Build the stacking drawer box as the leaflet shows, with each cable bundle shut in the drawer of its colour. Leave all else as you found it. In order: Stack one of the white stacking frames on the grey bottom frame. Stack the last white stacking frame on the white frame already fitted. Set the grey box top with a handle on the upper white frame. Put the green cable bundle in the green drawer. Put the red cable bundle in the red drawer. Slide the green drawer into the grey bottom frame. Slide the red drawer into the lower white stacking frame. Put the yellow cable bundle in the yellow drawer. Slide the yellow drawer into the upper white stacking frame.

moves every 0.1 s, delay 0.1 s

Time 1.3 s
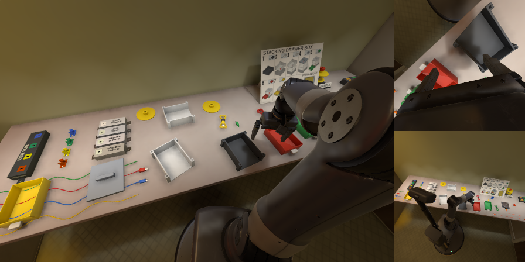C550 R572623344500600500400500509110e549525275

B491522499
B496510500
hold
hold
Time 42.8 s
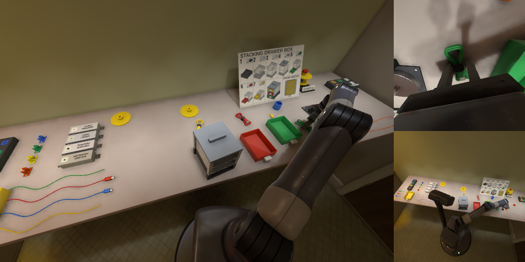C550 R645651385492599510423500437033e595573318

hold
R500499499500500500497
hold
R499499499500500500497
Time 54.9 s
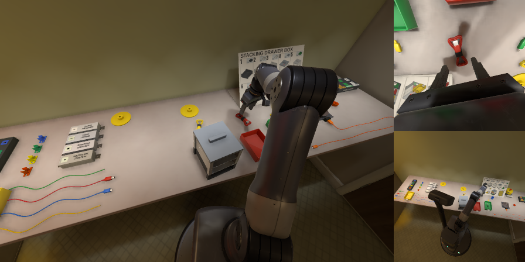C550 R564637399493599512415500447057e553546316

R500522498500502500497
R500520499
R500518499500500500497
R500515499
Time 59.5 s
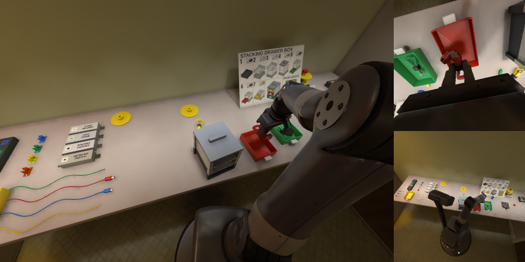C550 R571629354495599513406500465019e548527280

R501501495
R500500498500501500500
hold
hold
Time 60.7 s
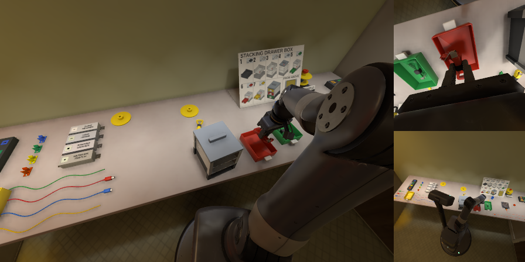C550 R572629352495599513406500466019e548526278

hold
hold
hold
hold
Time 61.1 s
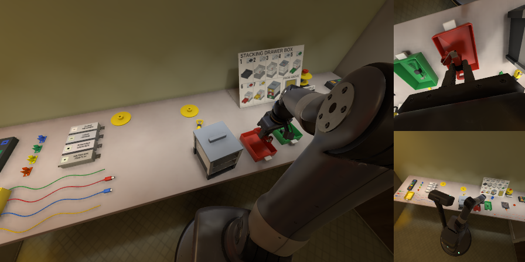C550 R572629352495599513406500466019e548526278

hold
hold
hold
hold
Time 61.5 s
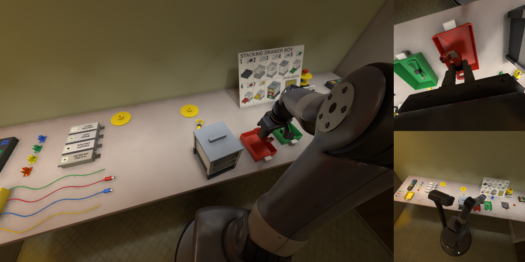C550 R572629352495599513406500466019e548526278

hold
hold
hold
hold
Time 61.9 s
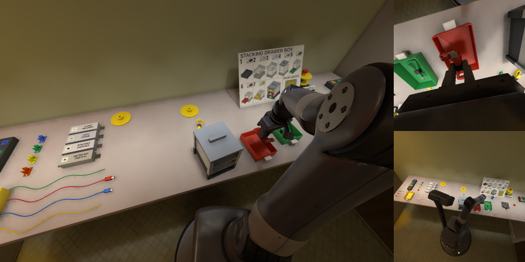C550 R572629352495599513406500466019e548526278

hold
hold
hold
hold
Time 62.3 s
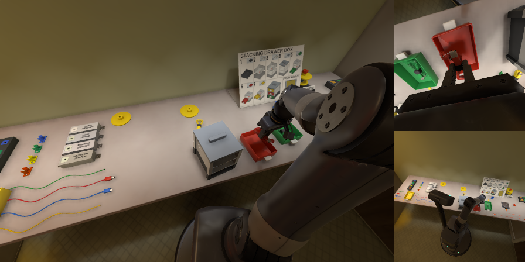C550 R572629352495599513406500466019e548526278

hold
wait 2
R500511499
R500522499499499500500
R500528499
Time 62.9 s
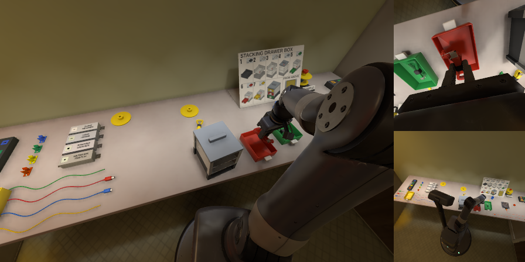C550 R572631352495599513406500466019e548527279

R500528499
R500527499
R500524500
R500519500
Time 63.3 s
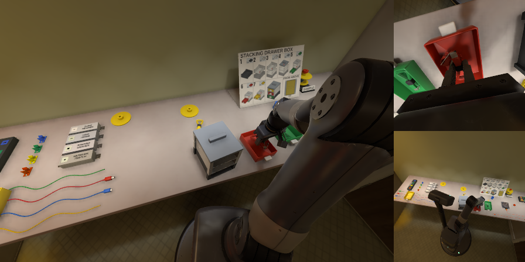C550 R571643352495599512406500465019e551529286

R500512499
R500505499
hold
hold
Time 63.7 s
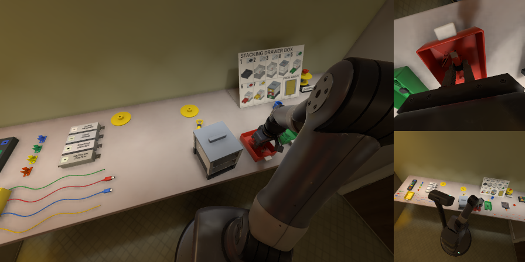C550 R571649352495599512406500465019e553531290

R500499500500500500514
hold
hold
R501500499
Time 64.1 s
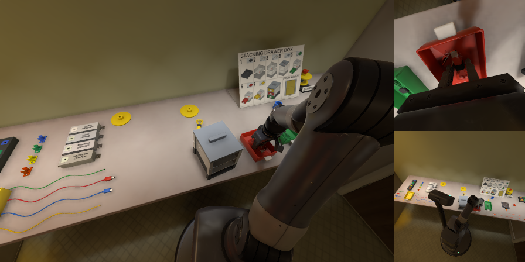C550 R571649352495599512406500465033e553531290

hold
hold
hold
R500488500501500500532
R503476500
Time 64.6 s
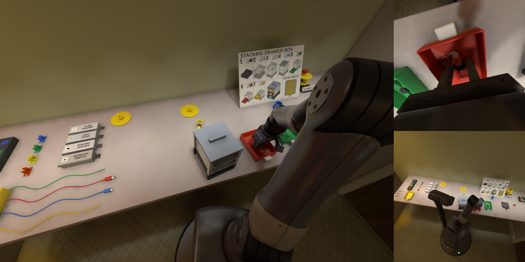C550 R572649352495599512406500465033e553531290

R513468500504500501500
R524466500507501503500
R537474500511501504500
R546487502513501505500
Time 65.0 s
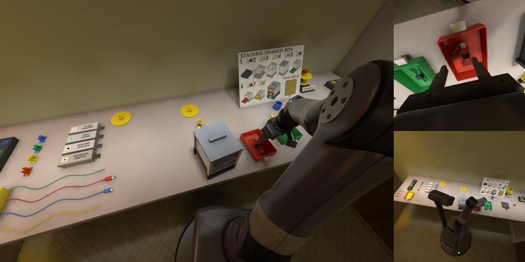C550 R579635352492598520406500466065e552528282

R549496502514501505500
R550499502515502505500
R549500501515502504500
R548501501514502504500
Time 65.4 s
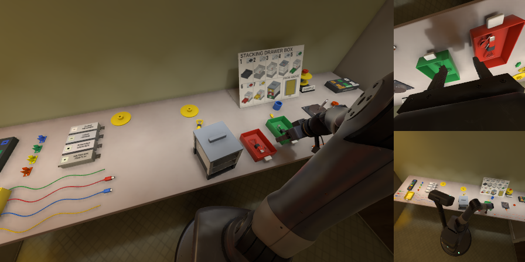C550 R600634353486590541405500468065e560529281

R540501501512501503500
R531501501510501502500
R520501501506501502500
R511501500503500501500
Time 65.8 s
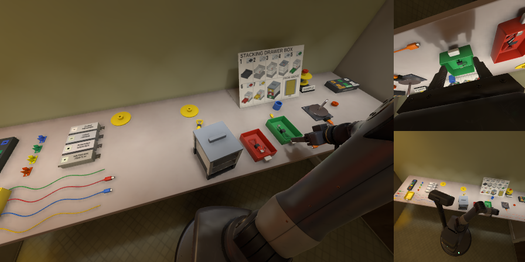C550 R616634353483581556405500470065e572533282

R503500500
hold
hold
hold
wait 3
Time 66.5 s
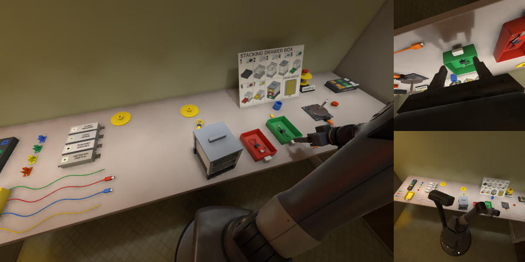C550 R617634354482580557405500469065e574534283

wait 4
R499511500500501500481
R499522501
R498527503500501501500
R498525504
R498520506
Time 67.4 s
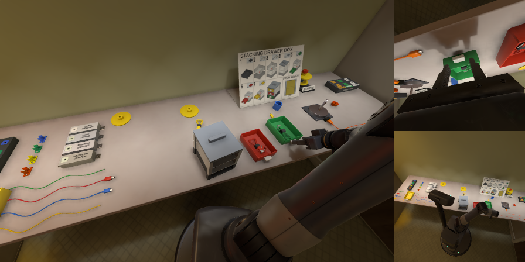C550 R617642354482580557404500471046e578537285

R498514507
R498506504
R499501501
hold
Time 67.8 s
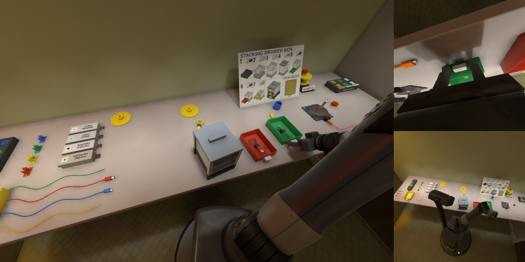C550 R616648357482580557404499471046e581540289

R500499500500500500460
R500500499500500500460
R500500499500500500460
R500500499500500500463
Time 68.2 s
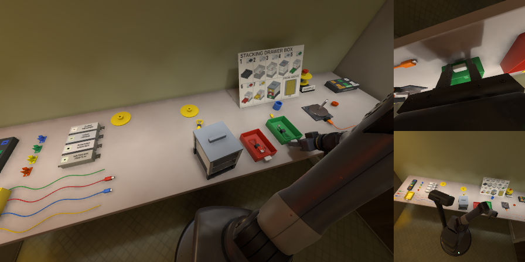C550 R616648357482580557404499471033e581540289

R499499500
hold
hold
hold
R500490500
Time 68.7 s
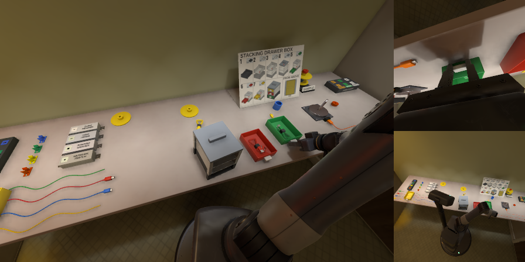C550 R616648357482580557404499471031e581539289

R500479500
R500468499
R500464499
R500470500
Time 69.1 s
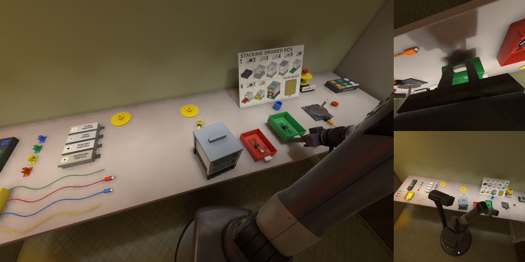C550 R616638357482581557404500471031e577536286

R500479500
R500489500
hold
hold
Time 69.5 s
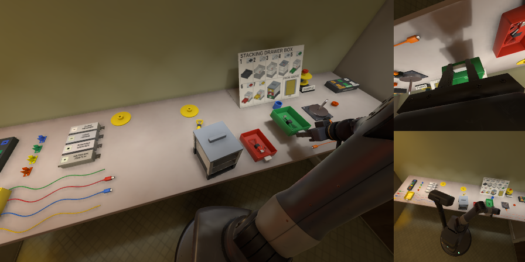C550 R616631357482581557404499471031e573534283

B499501500
B496506500
B489515500
B481525500
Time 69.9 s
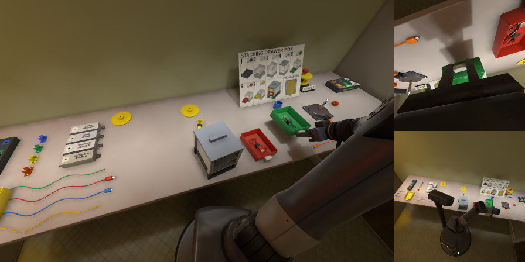C550 R616631357482580556404499471031e573534283

B474535500
B470542500
B465548500
B463550500
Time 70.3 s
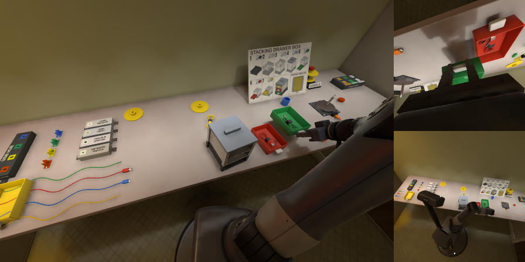C550 R616631357482580557404499471031e575534284

B462551500
B464549500
B467545500
B471539500
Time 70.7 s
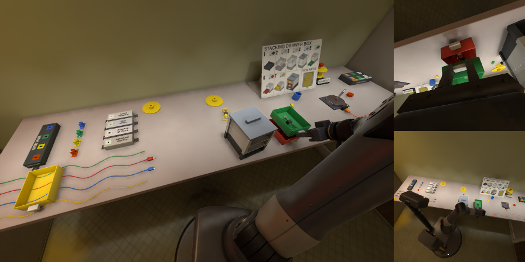C550 R616631357482580557404500471031e576534285

B477531500
B485520500
B493510500
hold
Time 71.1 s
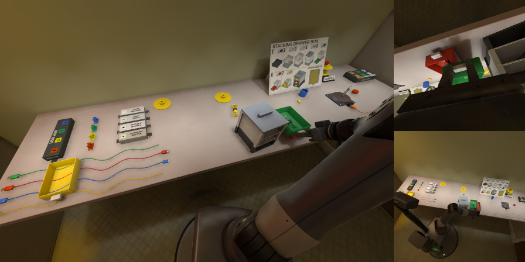C550 R617631357482580557404500471031e574534283

hold
hold
hold
R502487496
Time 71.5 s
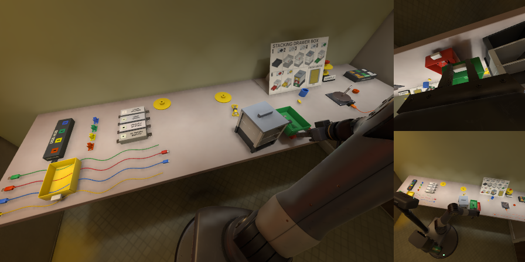C550 R616631357482580557404499471031e573534283

R506475491
R512466481500499500500
R518463472500498500500
R520462465501498500500
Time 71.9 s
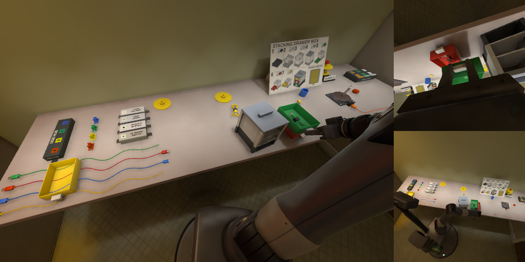C550 R620620351482581556405499470031e570532279

R517464462500498500500
R512465459500498500500
R507469456500497500500
R495477453500497500500
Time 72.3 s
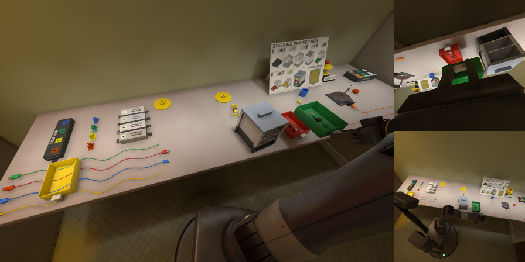C550 R627605334480580556406500467031e567529271

R483486453500497500500
R469499459500497500500
R460511466500496500500
R455519474
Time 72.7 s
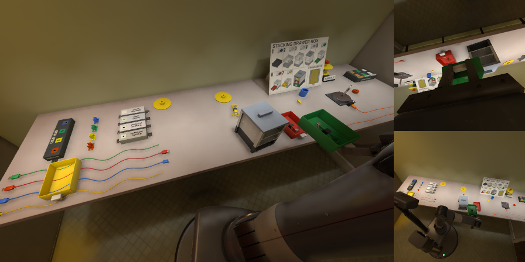C550 R618601316478580555407500463031e556526263

R456524481500498501500
R463527487500498501500
R474526492500498500500
R487519496
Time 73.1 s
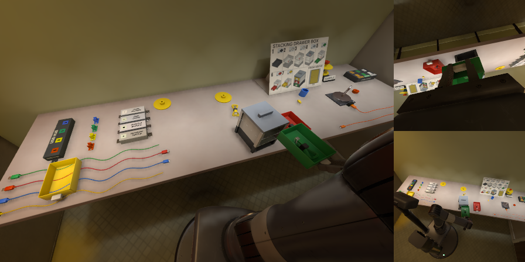C550 R601612308476580555408500460031e544524260

R496511499
R500505500
hold
R500500500
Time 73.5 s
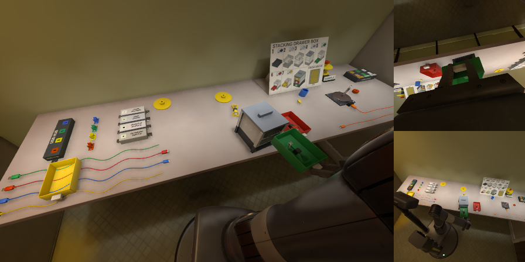C550 R599616308476580554409500459031e544524260

hold
hold
hold
hold
R501499501
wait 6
R501509502500499500500
R501521503500497500500
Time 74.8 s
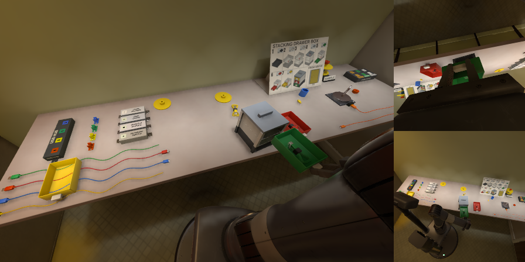C550 R599616308476580554409500459031e544524260

R501532505500496501500
R502539507500496501500
R503542508500495500500
R502541506500495500500
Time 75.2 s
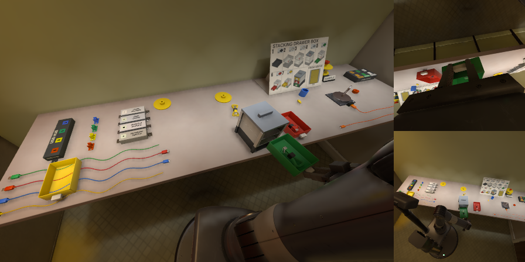C550 R600629310472580553411499454031e556525263

R501534505500496500500
R501525504500497500500
R501515502
R500508502
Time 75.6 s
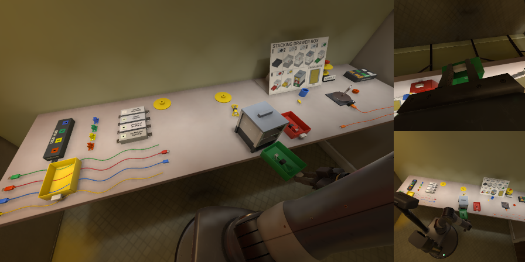C550 R600644312469581550414499449031e570530268

R498502506
R496500509
R495500509
R496500508
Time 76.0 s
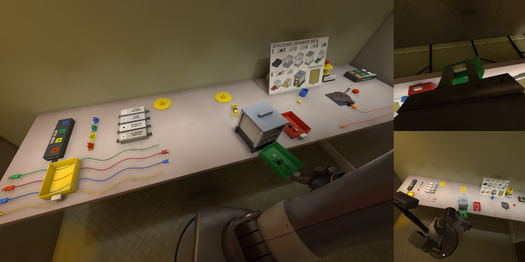C550 R600646315469581550414499448031e572530269

R498500506
R499502505
R500502504
R501500504
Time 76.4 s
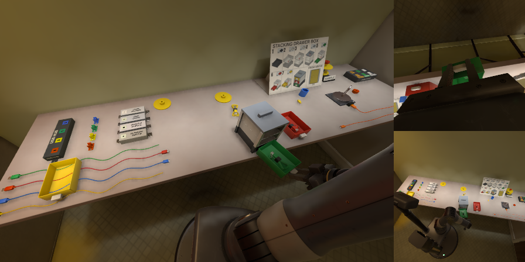C550 R599647317469581550414499449031e572531271

R500499504500499500500
R499499504500500500500
R496499505500502500500
R493499506500504500500
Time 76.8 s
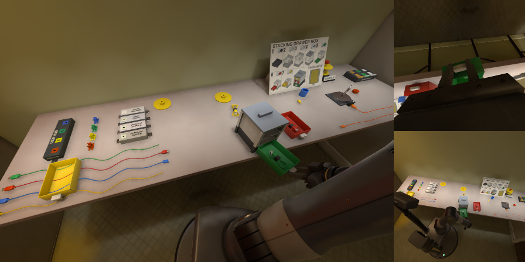C550 R599647319469581550415499448031e572531271

R488499508500506500500
R485499509500507501500
R490499506
hold
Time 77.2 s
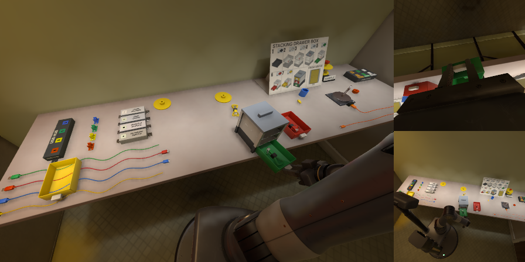C550 R594647322473581552411499455031e568529272

R500499500501500500500
hold
hold
R493500508500501500500
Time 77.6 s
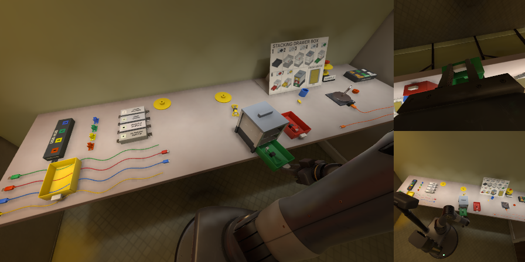C550 R593647323473581553410499456031e567529272

R486500517500502500500
R482500527500502500500
R481499534
R481499538
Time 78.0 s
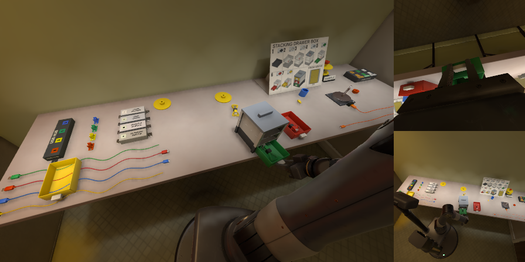C550 R589647330475581553409499459031e565529274

R481499538501499501500
R484499531
R488499522
R493500514
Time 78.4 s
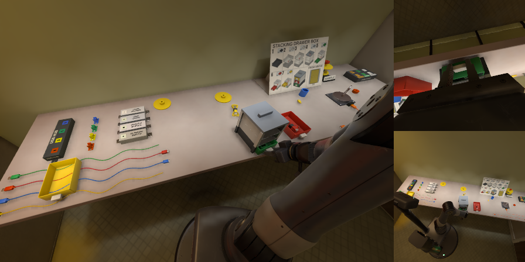C550 R581647345476581554409499459031e562529280

R495500508
R497500504
R498500503500499500514
hold
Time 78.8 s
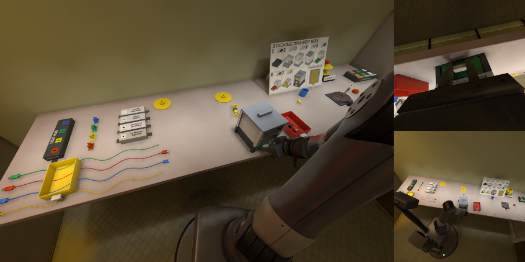C550 R579647349475580554409499459031e562530283

hold
hold
hold
hold
R505496489
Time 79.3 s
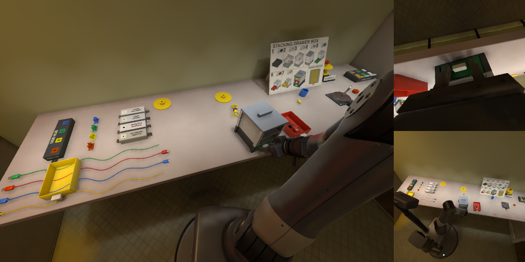C550 R579647349475581553409499459045e562530283

R511490480500500500520
R517477480
R523468486
R536472491500501500500
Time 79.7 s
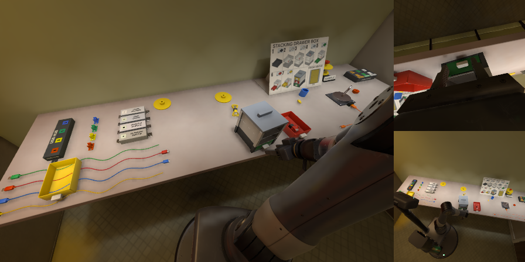C550 R584640343475581554409499459060e560528277

R547481495500502500500
R551489502500502500500
R552491508500502500500
R550494515500502500500
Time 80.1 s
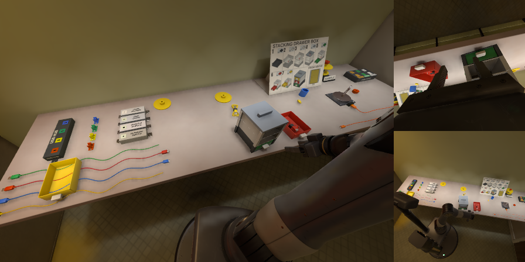C550 R604632342476581554408499461065e564529275

R548496522500502499500
R544499530501502499500
R539502534501502500500
R531506532500502500500
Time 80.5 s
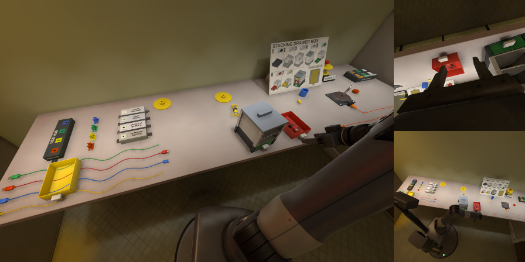C550 R625631352478580555407499463065e577535282

R521507527500502499500
R513506518
R506504510
hold
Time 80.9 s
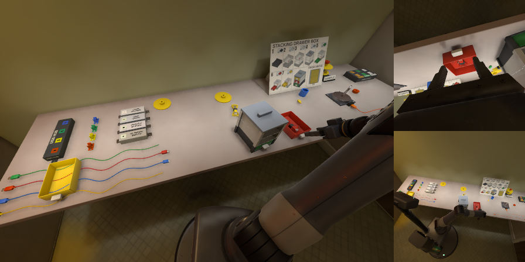C550 R633634362479581555406500465065e586543289

R500500500
hold
hold
R499499500
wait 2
R499499499
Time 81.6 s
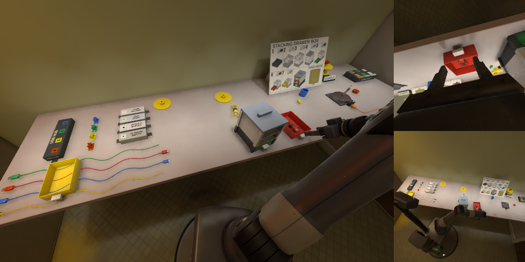C550 R633634363479581555406500465065e586543290

hold
hold
hold
R499499500
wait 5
R500500499
hold
R500500499
hold
hold
R499511500500500500481
R498522501
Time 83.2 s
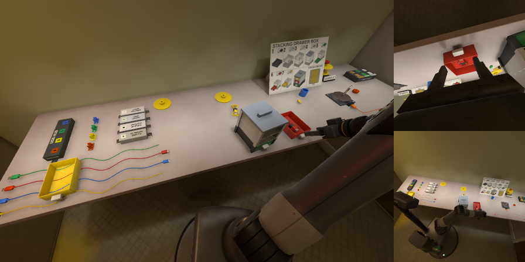C550 R633635363479581556406500465064e586543290

R498526502
R498523504
R497519506
R497513506
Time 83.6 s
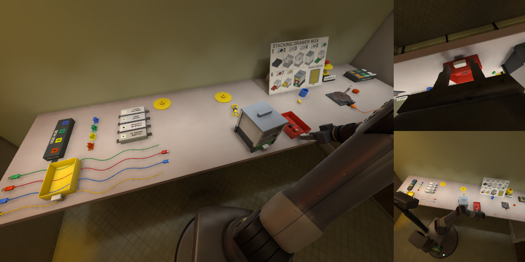C550 R632646364479581555406500465046e589547293

R498506504
hold
hold
R500499500500500500460
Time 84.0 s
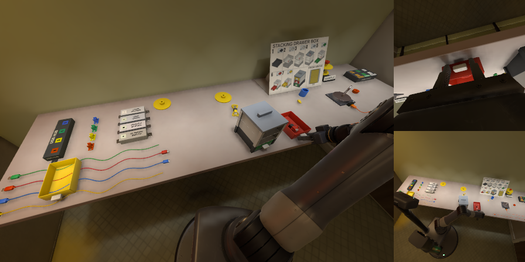C550 R632648366479581555406500465046e591549295

R500499500500500500460
R499500499500500500460
hold
hold
